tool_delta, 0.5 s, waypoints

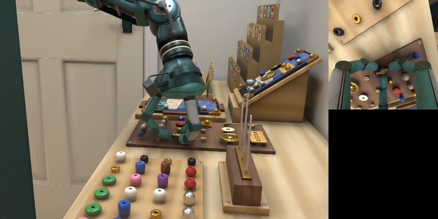R 31 244 650, 0 100 0, -42 0 91, 29, tips 0 -23 136, 19 11 136, -20 11 136. Base. Camera 248, 0 27 96, 100 -2 0

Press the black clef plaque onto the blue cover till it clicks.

R500500500500500500490t500503500i496498500m504498500 B500500500
